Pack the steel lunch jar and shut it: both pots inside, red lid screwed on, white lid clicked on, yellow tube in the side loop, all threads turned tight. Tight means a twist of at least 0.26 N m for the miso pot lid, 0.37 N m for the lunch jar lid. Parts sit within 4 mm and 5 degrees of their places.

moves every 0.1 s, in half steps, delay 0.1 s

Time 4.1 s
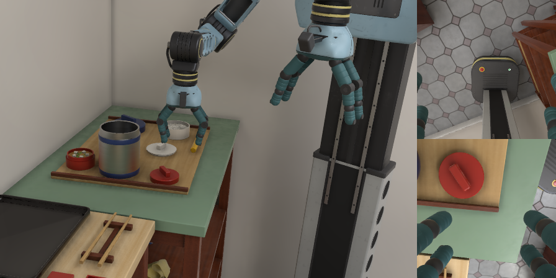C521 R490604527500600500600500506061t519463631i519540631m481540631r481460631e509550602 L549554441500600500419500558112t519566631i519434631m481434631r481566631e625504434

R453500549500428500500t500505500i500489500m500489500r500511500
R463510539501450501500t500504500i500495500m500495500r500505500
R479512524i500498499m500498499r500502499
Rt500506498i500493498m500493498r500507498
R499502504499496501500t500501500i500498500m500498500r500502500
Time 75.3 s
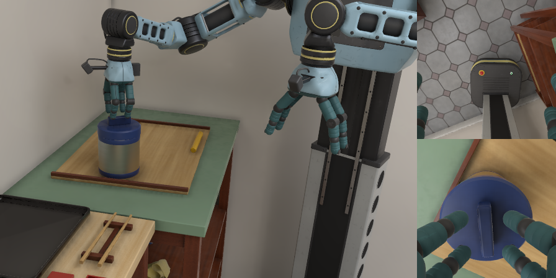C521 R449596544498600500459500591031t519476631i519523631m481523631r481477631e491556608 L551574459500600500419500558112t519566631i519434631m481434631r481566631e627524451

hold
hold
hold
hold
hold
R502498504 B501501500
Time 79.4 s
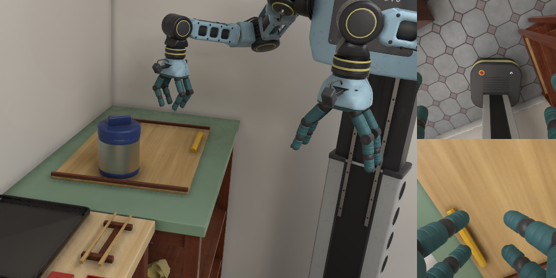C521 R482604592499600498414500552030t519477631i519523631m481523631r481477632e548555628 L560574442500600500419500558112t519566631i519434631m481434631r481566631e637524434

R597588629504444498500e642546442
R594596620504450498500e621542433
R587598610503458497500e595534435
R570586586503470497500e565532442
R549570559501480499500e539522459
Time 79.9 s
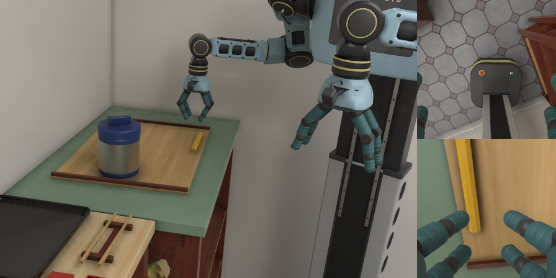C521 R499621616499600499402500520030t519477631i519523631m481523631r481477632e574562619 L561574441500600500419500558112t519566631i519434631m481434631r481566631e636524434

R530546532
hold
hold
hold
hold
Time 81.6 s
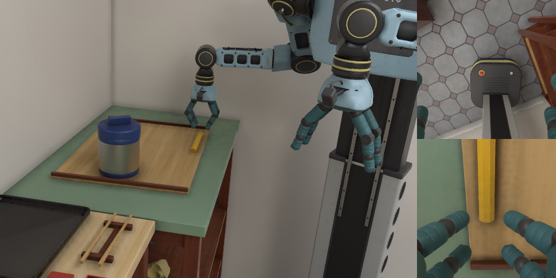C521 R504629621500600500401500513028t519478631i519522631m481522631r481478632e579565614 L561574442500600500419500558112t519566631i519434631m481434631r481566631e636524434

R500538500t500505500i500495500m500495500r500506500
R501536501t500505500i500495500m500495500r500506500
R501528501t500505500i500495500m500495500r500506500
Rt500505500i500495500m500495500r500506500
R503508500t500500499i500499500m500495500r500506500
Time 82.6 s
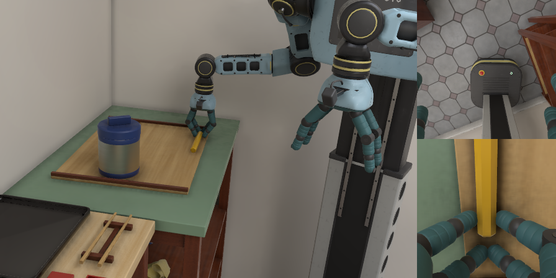C521 R503636621499600500401499513014t519485631i519515631m481508631r481494631e578567612 L561574441500600500419500558112t519566631i519434631m481434631r481566631e636524434

Rt500504499i500493498
Rm500496498r500504498
Rr500504498
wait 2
R503498500
R501490499
R501472496
R501448493499500499500
R501416487492500501500
R500390482486500501500
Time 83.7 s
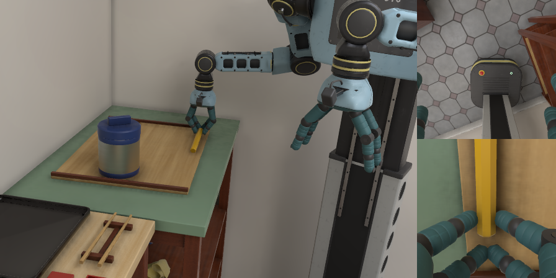C521 R503633621500600500401500513013t519486631i519515631m481508631r481495631e579566613 L560574442500600500419500558112t519566631i519434631m481434631r481566631e636524434

R497374473479500503500
R496368465473500503500
R496370456473500503500
R496378453476500503500
R497402458
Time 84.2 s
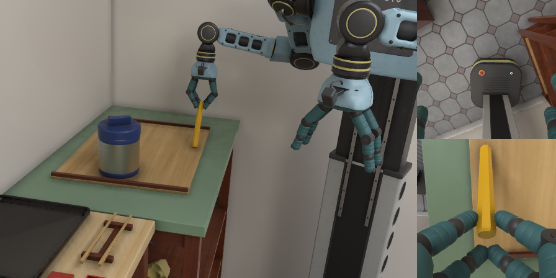C521 R502608614498599486401499514012t519486631i519514631m481508631r481495631e580563616 L561574442500600500419500558112t519566631i519434631m481434631r481566631e636524434

R499428467
R499456480494498500500
hold
hold
hold
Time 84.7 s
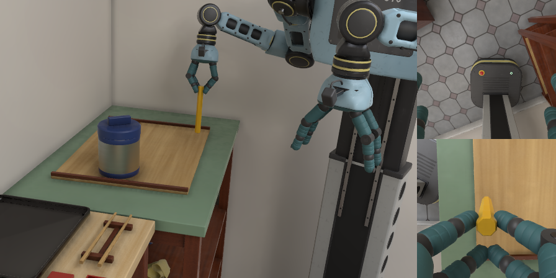C521 R502596609497598481401500513012t519486631i519514631m481508631r481495631e577562618 L560574441500600500419500558112t519566631i519434631m481434631r481566631e636524434

hold
Rt500505498i500493497m500494497r500506497
Rt500508497i500488496m500489495r500511495
Rt500510496i500485494m500486493r500514493
R501498499
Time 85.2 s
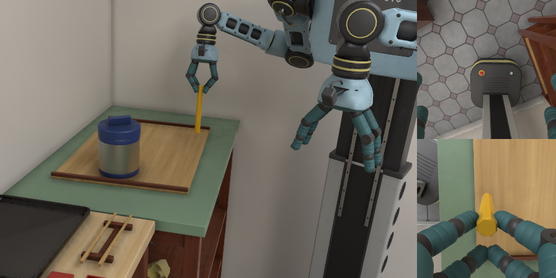C521 R502596609497598481401500513011t519486631i519513631m481507631r481495630e577562618 L561574442500600500419500558112t519566631i519434631m481434631r481566631e636524434

R489496488500502500500
R473490473
R445482451503506500500e432502522
R419474428504512498500e400496534
R401468412507518498500e373492535
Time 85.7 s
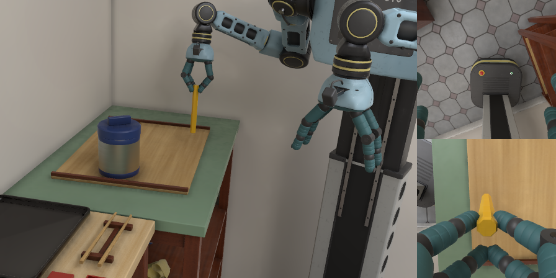C521 R497594604497598481401500515010t519487631i519513631m481507630r481496630e573563619 L561574442500600500419500558112t519566631i519434631m481434631r481566631e636524434

R394466403508522497500e355476534
R391466400508524497500e343468524
R391466400510526498500e340450518
R392468399508526499500e337446500
R392470399508524499500
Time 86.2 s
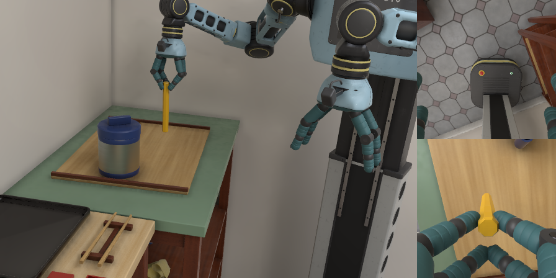C521 R475589586498599488404502529008t519488630i519512631m481507630r481496630e545559625 L560574442500600500419500558112t519566631i519434631m481434631r481566631e636524434

R401476407507522501500
R410482418507518501500
R431492436
R452500455501508501500
R472504475
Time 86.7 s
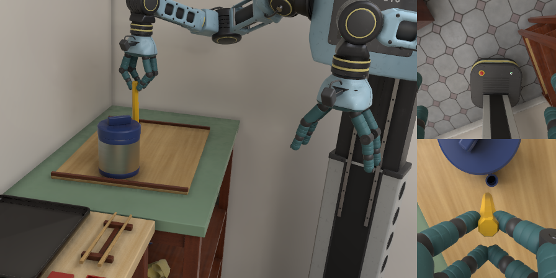C521 R458586570498600494408501540008t519488630i519512631m481507630r481496630e518549620 L560574441500600500419500558112t519566631i519434631m481434631r481566631e637524434

R485506487
hold
hold
R503500500
hold
hold
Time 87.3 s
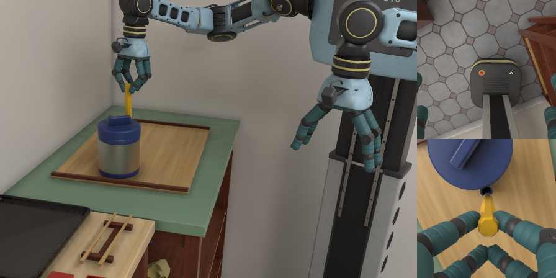C521 R454587566498600493409501542008t519488630i519512631m481507630r481496630e514547617 L560574442500600500419500558112t519566631i519434631m481434631r481566631e637524434

hold
hold
hold
R504496501
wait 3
R505504497495500503500
R505510494490500505500
R505510494
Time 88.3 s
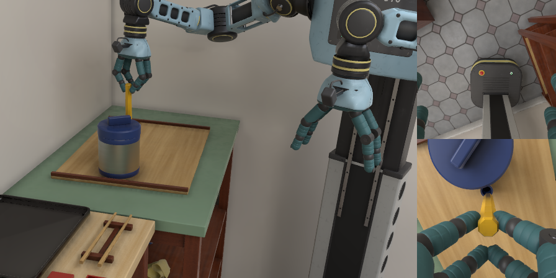C521 R455587566497600493409500542008t519488630i519512631m481507630r481496630e514548618 L560574442500600500419500558112t519566631i519434631m481434631r481566631e637524434

R505506497495500503500
hold
hold
hold
hold
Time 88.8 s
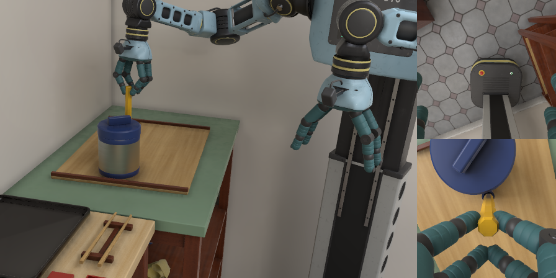C521 R455588565495599489409500542008t519488630i519512631m481507630r481496630e516550618 L560574442500600500419500558112t519566631i519434631m481434631r481566631e637524434

R503500500
R503502497
R503504497
R503506497
R503510500
R503512500
R503514503
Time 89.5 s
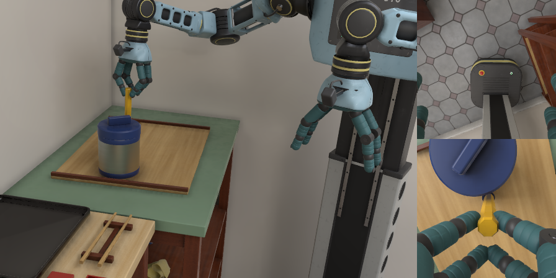C521 R455590565495599489409500542008t519488630i519512631m481507630r481496630e516550618 L560574442500600500419500558112t519566631i519434631m481434631r481566631e637524434

R503514503
R503514503
R504514501497500500500
R504514501
R503514503
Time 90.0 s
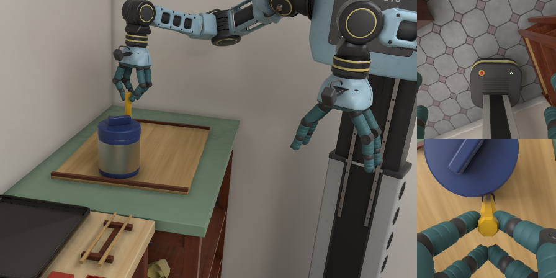C521 R455593565495599489409501542008t519488630i519512631m481507630r481496630e517551618 L560574442500600500419500558112t519566631i519434631m481434631r481566631e637524434

R503514503
R501514501
R501514501
R501514501
R503514500e499496501
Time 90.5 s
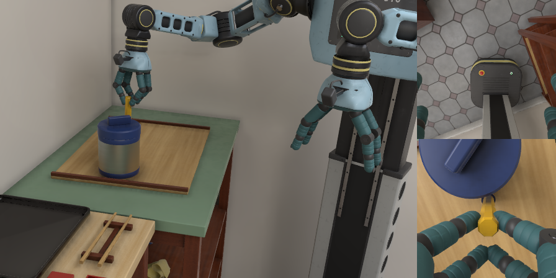C521 R455596565495599488409501542008t519488630i519512631m481507630r481496630e518552618 L560574442500600500419500558112t519566631i519434631m481434631r481566631e637524434

R504512501
R504512501
R503512500
R503514500
R503514500
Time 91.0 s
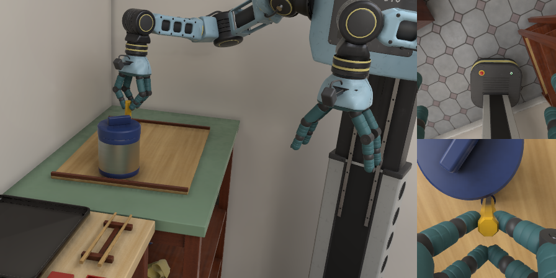C521 R455599565495599488409501542008t519488630i519512631m481507630r481496630e518551618 L560574442500600500419500558112t519566631i519434631m481434631r481566631e637524434

R503514500
R503514500
R504514501
R504510501
hold
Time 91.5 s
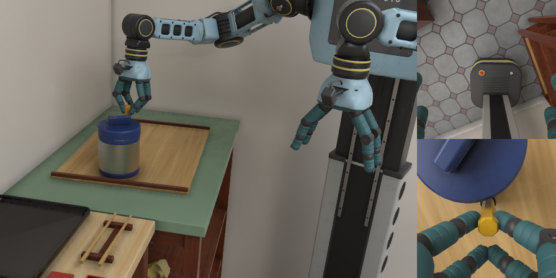C521 R455602565495599488409501542008t519488630i519512631m481507630r481496630e519552618 L560574442500600500419500558112t519566631i519434631m481434631r481566631e637524434

hold
hold
Rt500507497i500487494m500488494r500512494
R501500501t500503499i500494498m500494498r500505498
Rt500499500i500501500m500501500r500499500
